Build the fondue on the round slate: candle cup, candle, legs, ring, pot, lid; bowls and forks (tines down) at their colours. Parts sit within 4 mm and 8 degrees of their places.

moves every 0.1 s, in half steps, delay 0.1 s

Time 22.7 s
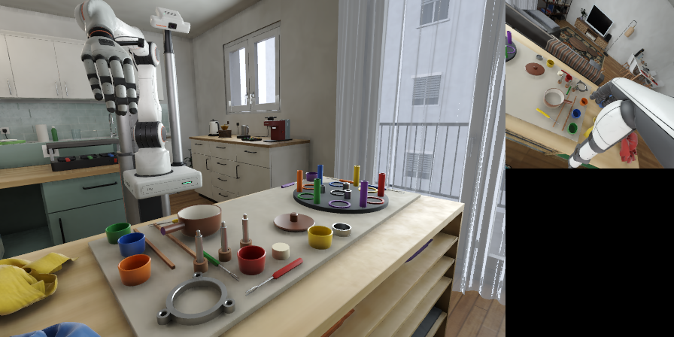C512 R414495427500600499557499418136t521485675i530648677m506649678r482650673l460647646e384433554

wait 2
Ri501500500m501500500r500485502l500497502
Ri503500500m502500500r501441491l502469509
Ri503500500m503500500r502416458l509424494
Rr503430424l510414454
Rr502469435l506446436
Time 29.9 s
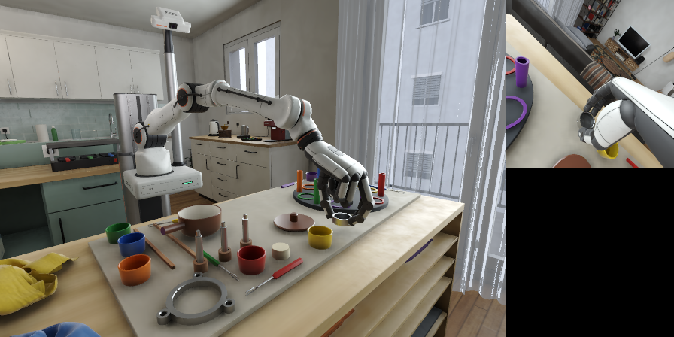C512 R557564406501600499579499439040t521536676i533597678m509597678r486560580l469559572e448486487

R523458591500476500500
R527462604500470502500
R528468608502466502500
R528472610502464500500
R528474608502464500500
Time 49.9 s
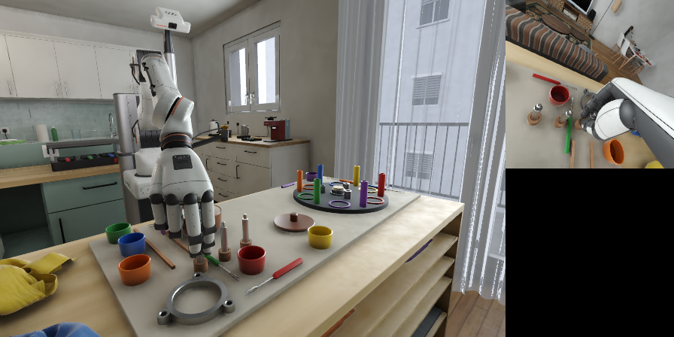C512 R472563367500600499534499406002t521555677i534577679m508578678r486557589l470556580e413460482

R498460500r500501496l500501497
R500444502500498500500r499501496l500501497
R502434504500496500500
R507420512500494500500r499501496l500501497
R519408527500492500500
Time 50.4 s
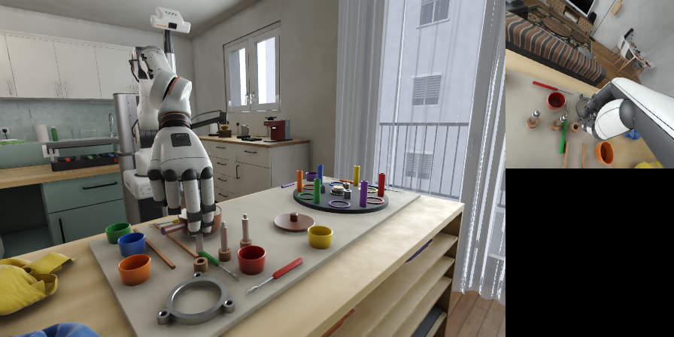C512 R473551367500600499536499407001t521555677i534577678m509578678r486558583l470558575e412456484

R539412552500488500500
R558430575500484500500r500502498l500501498
R571458592500482500500
R577482598502482498500
R579502600502480498500
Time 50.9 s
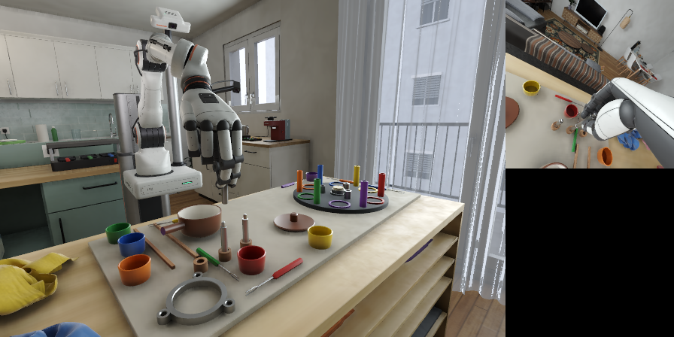C512 R487534385501600498547498412001t521555677i534577678m509578678r486560580l469559572e411448496

R577510600500480498500
R577512602500478498500
R577514602502478498500
R577514598502478498500
R577516600500478500500
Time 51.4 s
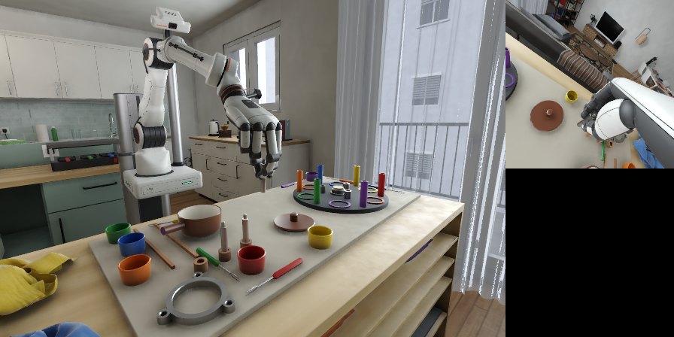C512 R508537411502600498564497423001t521555677i534577678m509578678r486560580l469559572e414444506

R575512598500478498500
R577512600502476498500
R577512598502478498500
R575514596500480498500
R575514598500480496500
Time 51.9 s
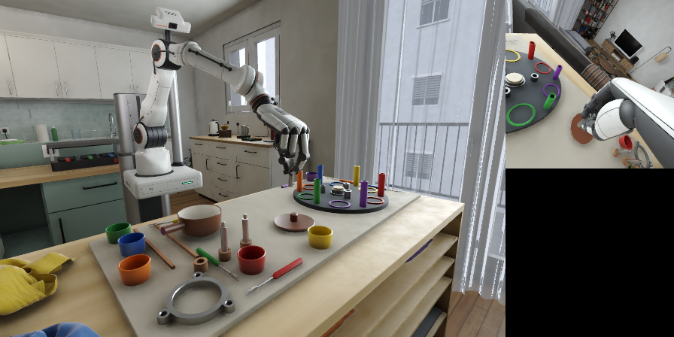C512 R530541438502600498578497437001t521555677i534577678m509578678r486560580l469559572e420444512

R577514600502480496500
R577514598502480498500
R575512596500482498500
R571516594500486498500
R565516588500488496500
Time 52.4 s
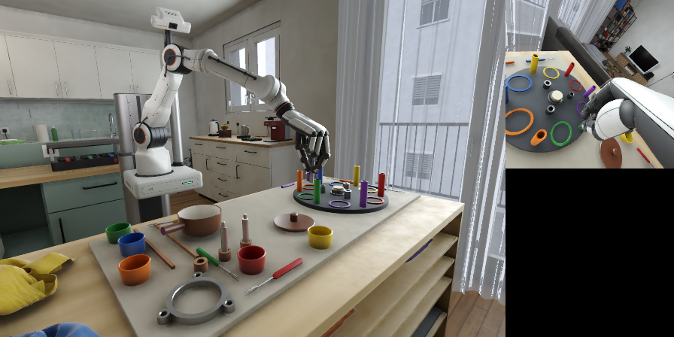C512 R551545464503600497588496452001t521555677i534577678m509578678r486560580l469559572e429447517

R554516571502490496500
R541516554502494498500
R526514533500496498500
R515514521
R507506510
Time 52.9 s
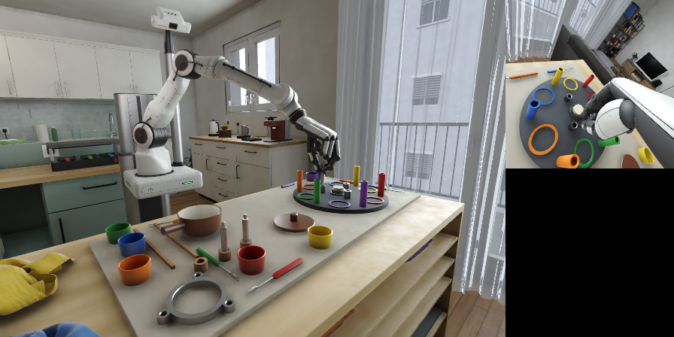C512 R564550480503600497591496458001t521555677i534577678m509578678r486560580l469559572e437451521

hold
hold
hold
hold
R496496500
R494496500
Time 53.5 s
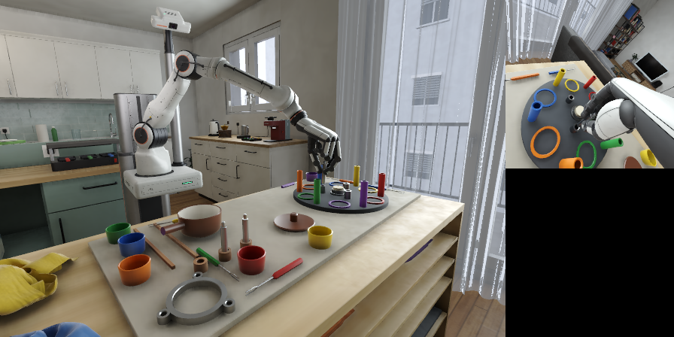C512 R565551480504600498591495458001t521555677i534577678m509578678r486560580l469559572e438452521

hold
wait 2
R496498500
R494502502500500498500
R492506502500500496500
R494508502500500494500
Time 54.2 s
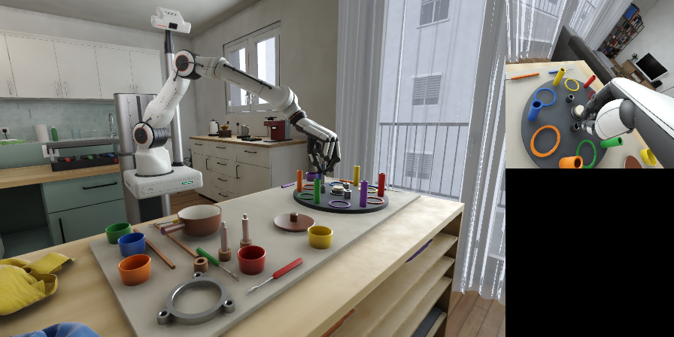C512 R564552480504600498591495458001t521555677i534577678m509578678r486560580l469559572e438452521

R496508502500500494500
R496506502
R496508502
R498508500
R498508500
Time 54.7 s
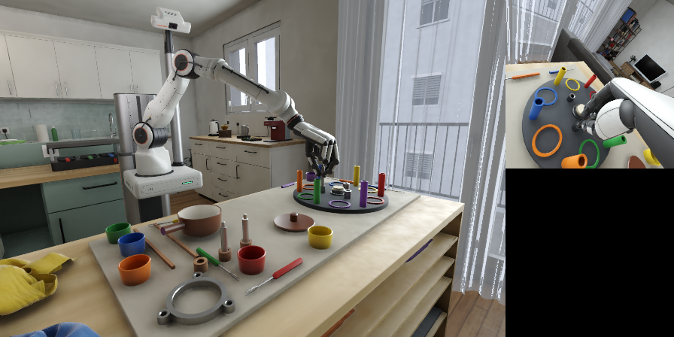C512 R563554481508600498591492458001t521555677i534577678m509578678r486560580l469559572e437451521

R498506500
R496508502
R496508502
R498508500
R498508500
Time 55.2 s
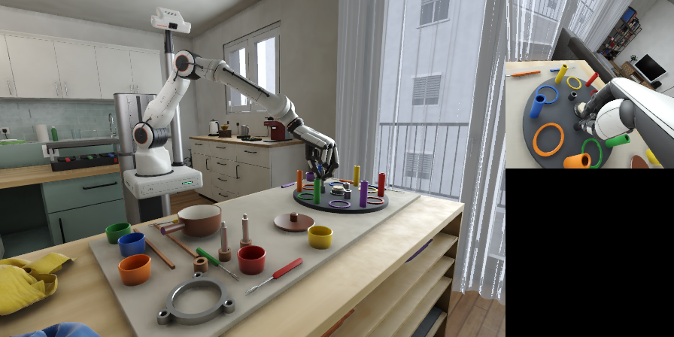C512 R563557481508600498591492458001t521555677i534577678m509578678r486560580l469559572e438452521

R498508500
R496508500
R496506500t501511497i497491497m500495498r500501499
hold
hold
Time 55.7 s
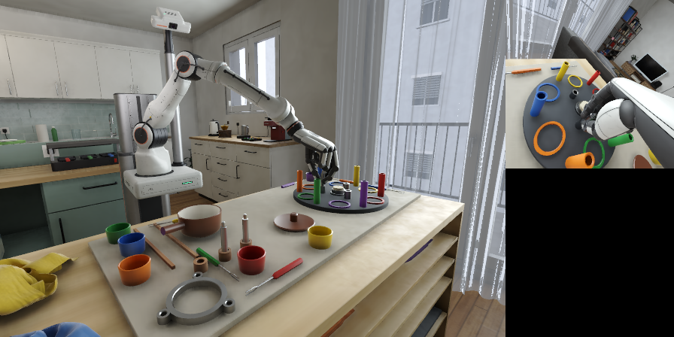C512 R563560481508600498591492459001t521555677i534577678m509578678r486560579l469559572e439453521

hold
Rt501509497i499494497m500496498
R498496500t500503499i500498499m500499499
Rt500499500i500501500m500501500
R498494500t500499500i499501500m500501500
R498478500t500498500i499502500m500502500
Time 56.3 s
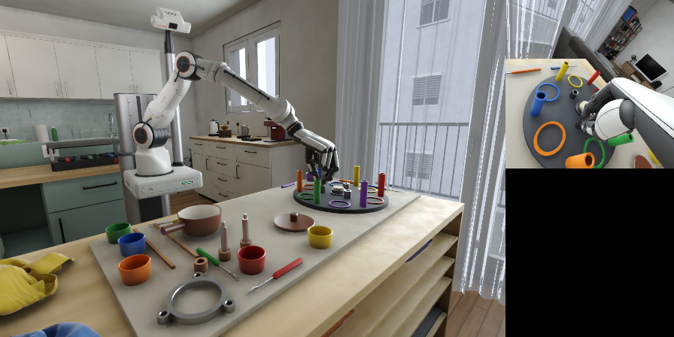C512 R563560481508600498591492459004t521553677i534578678m509579678r486561579l469559572e439453521

R498462500t500498500i499502500m500503500
R498448502t500495500i500507500m500506500r500499502l500499502
R496450500t500489499i500513499m500511500
R494448494t501486500i500516500m500514500r500497509l501497507
R485454485500502500500m500511500r500498506l501498505
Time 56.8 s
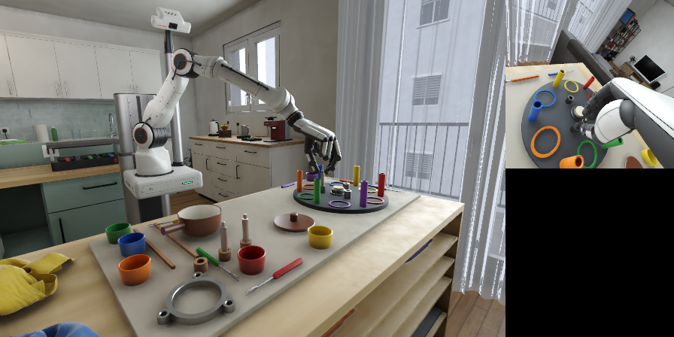C512 R563550480508600498591492459023t521544677i533589678m509588678r486560581l468558574e436450522

R464470460500506500500l501498508
R446486431502510502500t500498500r500498505
R431498410502514502500l501499505
R425500404502516502500r500499504
R423500404500518502500r500500502
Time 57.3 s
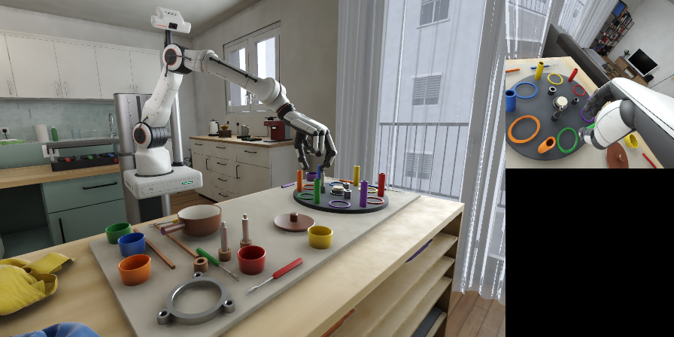C512 R551545464507600498587493451039t522536677i533597678m509597678r486556591l470555584e429446519

R421498400500520502500r500501502
R423500402500520502500
R423500400500520504500
R421502400500522504500
R423502402500522504500
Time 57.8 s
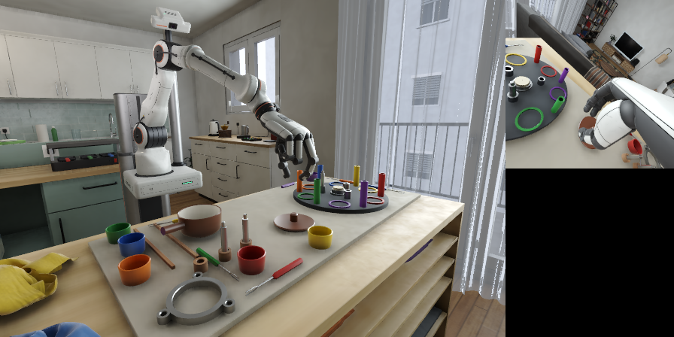C512 R530545437505600498576495435040t522536677i533597678m509597678r486557593l470555584e422444513

R423502402500522504500
R421502400500524504500
R421500400500522504500
R421500400500522504500
R421502398500520502500
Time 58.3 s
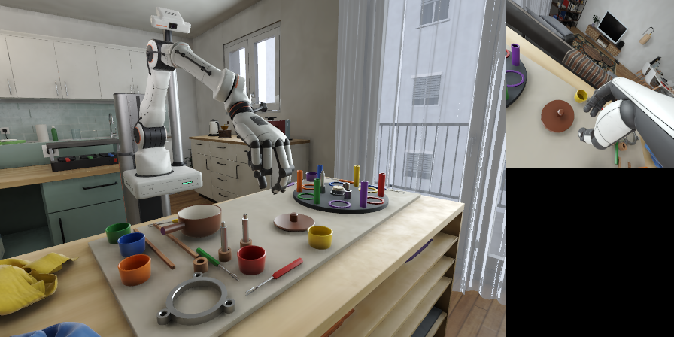C512 R509546410502600499561498421040t522536677i533597678m509597678r486557593l470555584e418446505

R425502402500518502500
R427502404498516502500
R432504414498514502500
R444506431498510502500
R457504444498508502500
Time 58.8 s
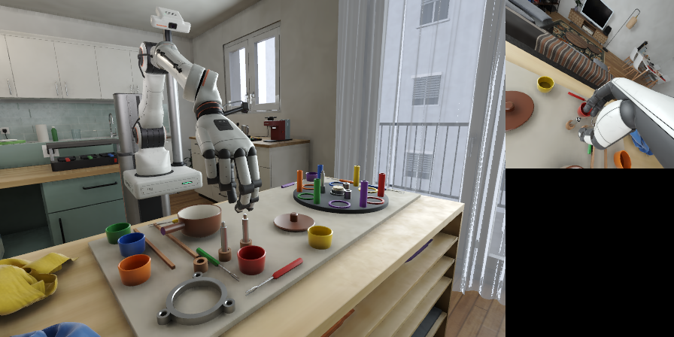C512 R490547385501600500548500413040t522536677i533597678m509597678r486557593l470555584e415450494

R470506462
R479506477
R489504489
hold
hold
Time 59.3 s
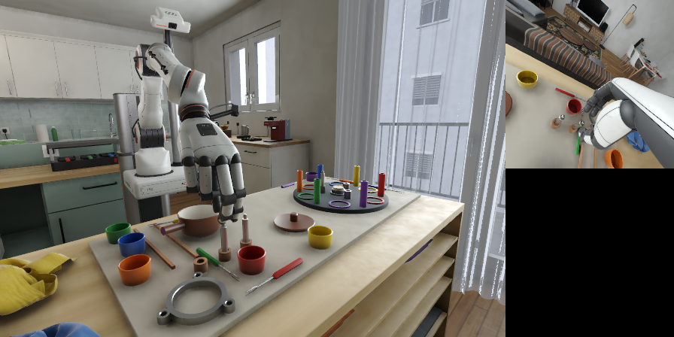C512 R484549377501600500546499411040t522536677i533597678m509597678r486557593l470555584e414453489

R500498502
hold
hold
hold
R500498502
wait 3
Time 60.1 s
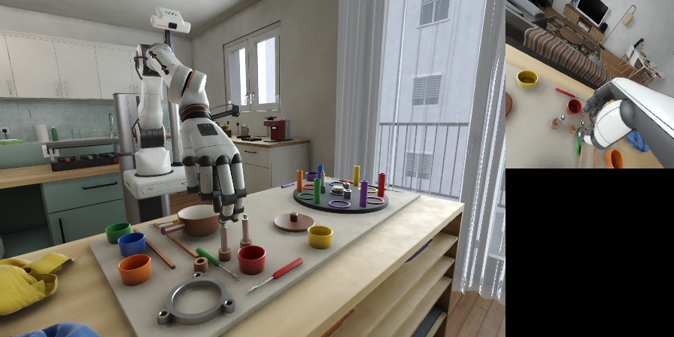C512 R484549377500600499546499411040t522536677i533597678m509597678r486557593l470555584e414453489

R484494493
R469490482
R467494480500502500500
R475502487
R484506493
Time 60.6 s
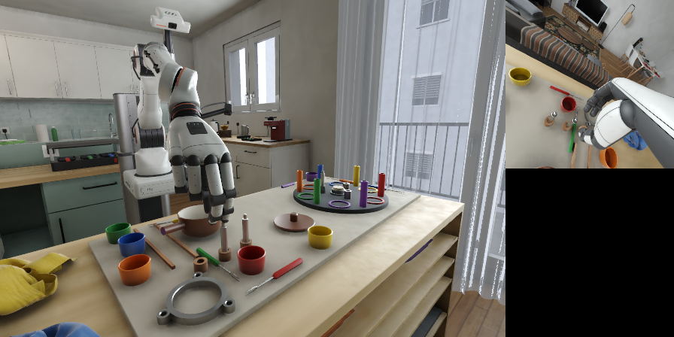C512 R479548374500600499546499411040t522536677i533597678m509597678r486557593l470555584e412453488

hold
hold
hold
R515492511
R527488519
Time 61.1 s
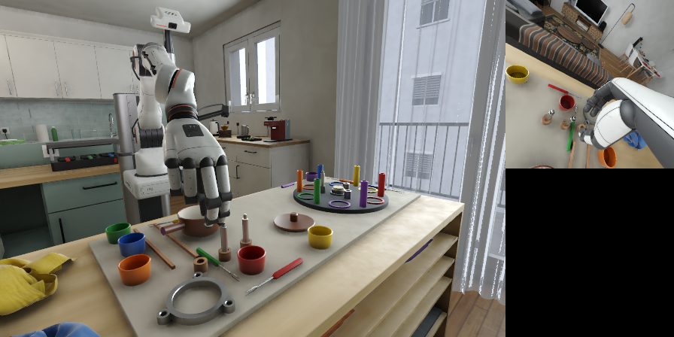C512 R478549373500600499546499411040t522536677i533597678m509597678r486557593l470555584e412454488

R531492522
R521502517500498500500
R511506511
R502502504500500500500
hold
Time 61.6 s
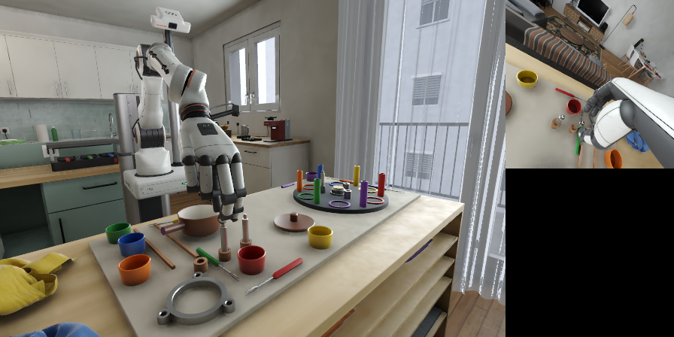C512 R484549377500600499546499411040t522536677i533597678m509597678r486557593l470555584e414453489

hold
R498522500t500504500i500496500m500497500
R498548500t500506500i500494500m500495500
R496560500i500494500m500495500
R496550500t500505500i500494500m500495500
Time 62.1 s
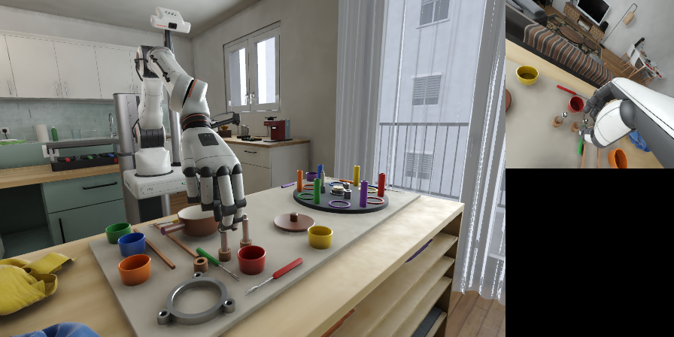C512 R484556377500600500546500411031t522540677i533592678m509593678r486557593l470555584e415455488

R498536500t500504500i500494500m500495500
R498524502t500504500i500493500m500495500
R498512502t500505500i500493500m500495500
Rt499505500i500493500m500495500
Rt499505500i500493500m500495500
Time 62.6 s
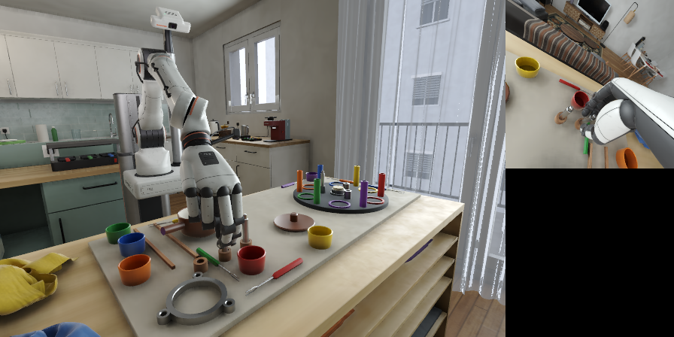C512 R484564377500600499546499411016t522547677i533583679m509585678r486557593l470555584e416457485

Rt500505500i500493500m500495500
Rt500505500i500494499m500495500
Rt500501500i500498499m500495500
Rm500495500
Rt501504499i499497499m500499499
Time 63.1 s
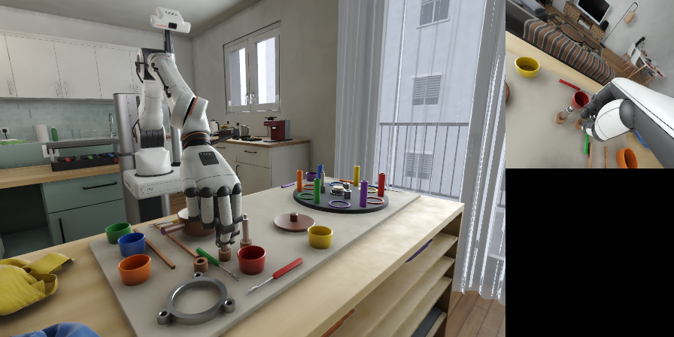C512 R484564377500600499546499411005t521551677i534577679m509578678r486557593l470555584e416457485

Rt501510498i499495499m500499499r500500499l500501499
Rt501514496i499493498m500497498r500500496l501501496
Rt501513496i498492498m500495498
Rt501513496i498492497m499494497r500500496l501501496
R500494502r500500496l501501496
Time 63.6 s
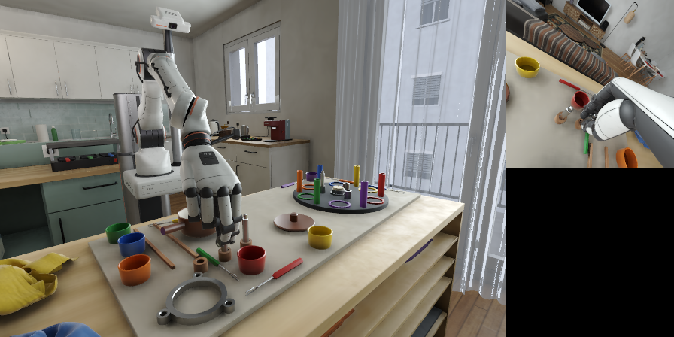C512 R484564377500600499546499411002t521554677i534575679m509578678r486557589l470556581e416457485

R498480502r500500496
R498460500m500494497r499501496l500501497
R498444500t502513496m500493497r499501496l500501497
R502434502500496500500r499501496l500501497
R507420510500494500500r500501497l500501497
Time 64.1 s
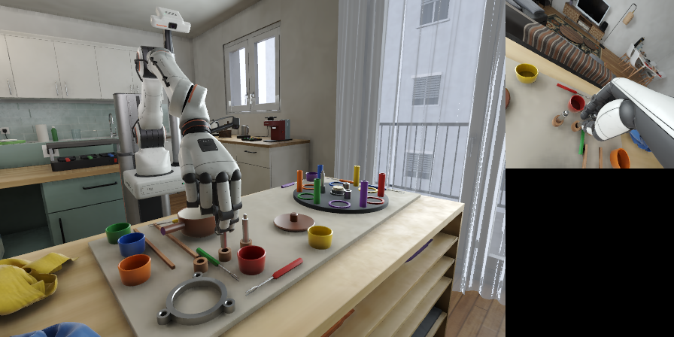C512 R484555377500600499546499411001t521554677i534574678m509578678r486557583l470558575e415455487

R519408523500492500500r500502498
R540412546500488500500
R561426565500486500500r499502499l500501499
R574448580500484500500
R581468588500484500500r499502499
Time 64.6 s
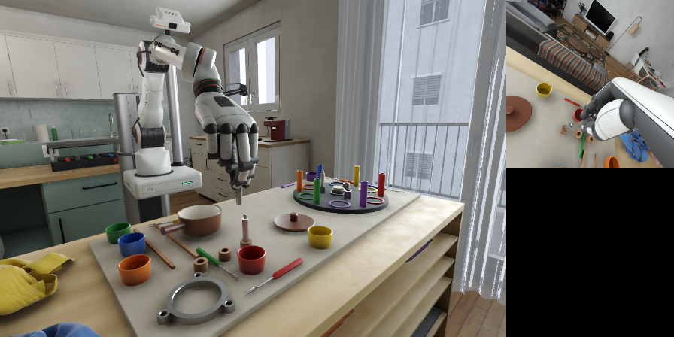C512 R494534388500600498555498417001t521554677i534574678m509578678r486560580l469559573e414449495

R583488593502482498500
R583498591502482498500
R583504591500480498500
R583504591500480498500
R581504590502480498500
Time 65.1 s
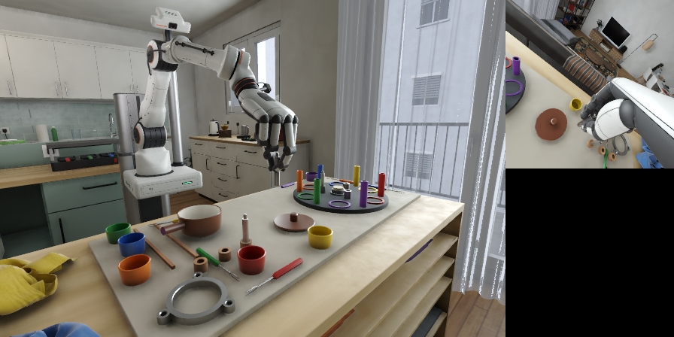C512 R517532412501600498569498427001t521554677i534574678m509578678r485561580l469560572e418446504

R581504590502480498500
R583504593500480498500
R583504593500478498500
R583504593500478498500
R583504591500480496500
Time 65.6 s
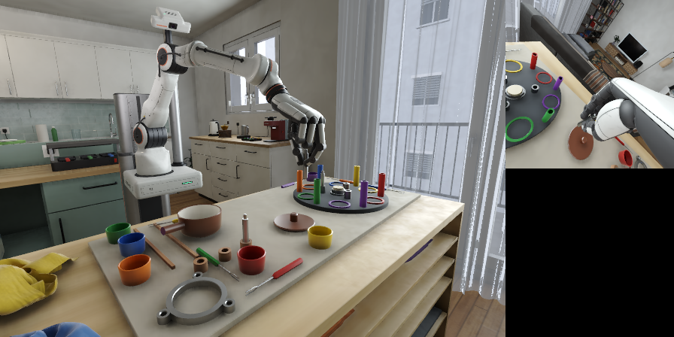C512 R541534437501600498581498442001t521554677i534574678m509578678r485561580l469560572e426448510

R579504588502480496500
R581504590502480498500
R581504590500482498500
R583506593500482496500
R581510588500484496500
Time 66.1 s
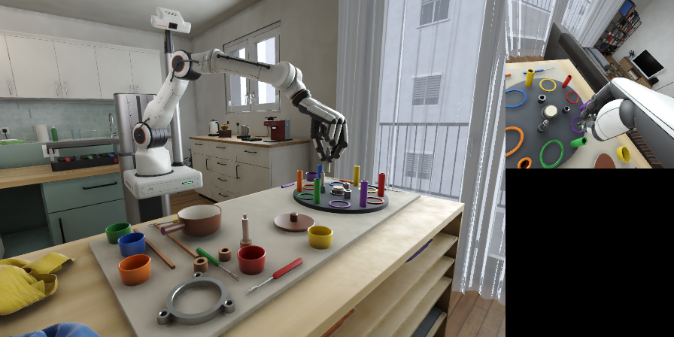C512 R564536461502600498590497458001t521554677i534574678m509578678r485561580l469560572e437453514

R581516588500486496500
R576526582500486498500
R566534574502488498500
R549542555502492496500
R530542534500496496500
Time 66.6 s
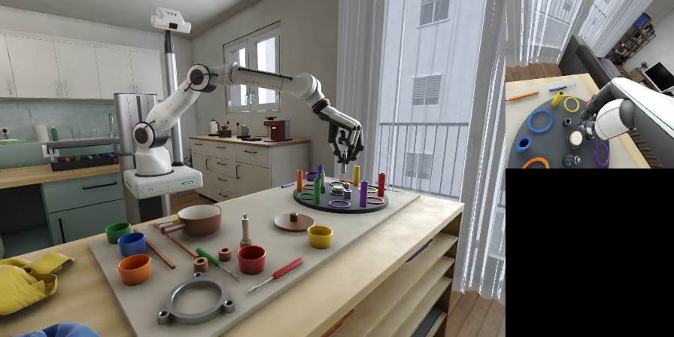C512 R585543483502600498595497469001t521554677i534574678m509578678r485561580l469560572e451465518

R513536515500498496500
R504526504
R498514500
R498502500
hold
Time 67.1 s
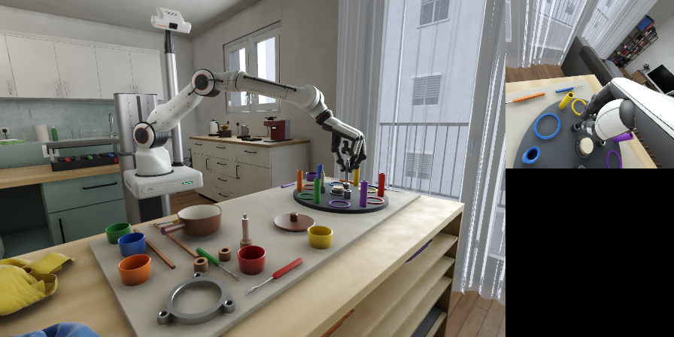C512 R588551487504600499596496471001t521554677i534574678m509578678r485561580l469560572e455470519

hold
R496496500
hold
R496500502
R496506502498498500500
R496508502
R496506502498500500500
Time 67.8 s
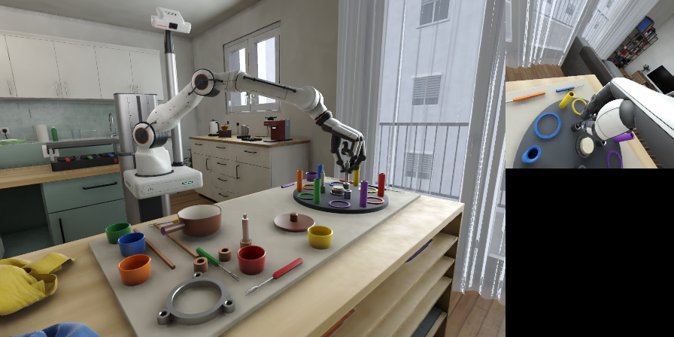C512 R588552487504600498596496472001t521554677i534574678m509578678r485561580l469560572e455470520

R496506502
R496506502498500500500
R496508500
R498508500
R498508500
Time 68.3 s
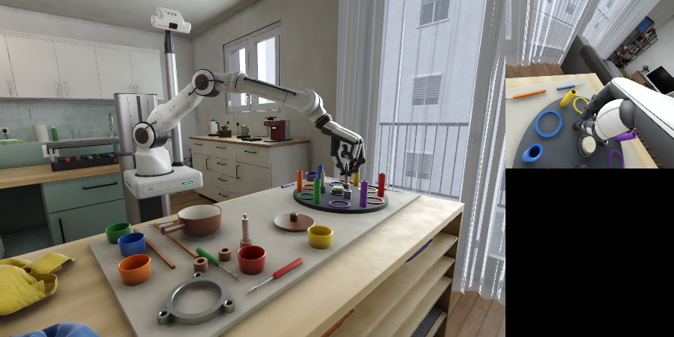C512 R588555487504600497596495472001t521554677i534574678m509578678r485561580l469560572e455470520

R496506500
R496508502
R498508502
R498508502
R496506500
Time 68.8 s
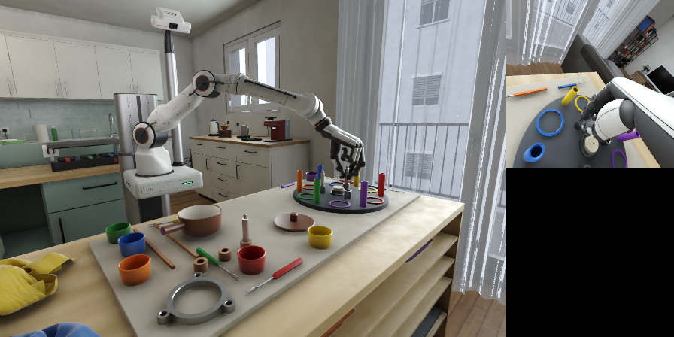C512 R588558487504600497596496472001t521554677i534574678m509578678r485561580l469560572e456471520

R496506500
R498506500
R498504500
hold
hold
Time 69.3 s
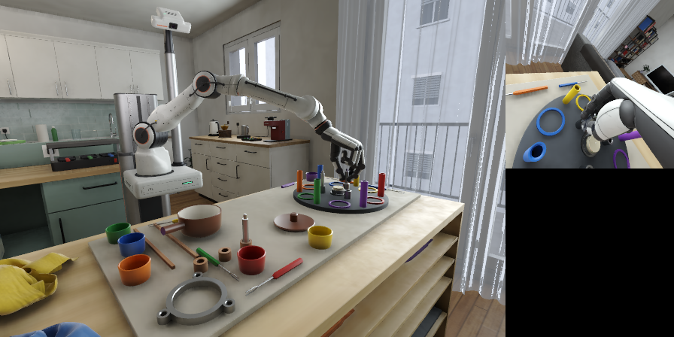C512 R588560487504600497596496472001t521554677i534574678m509578678r485561580l469560572e456472520

Rt500506498i499496499m500496498
R496496502t500499500i500499500m500499500
Ri500501500m500501500
R498494500t500499500i500502500m500502500
R498480500t500498500i500503500m500503500
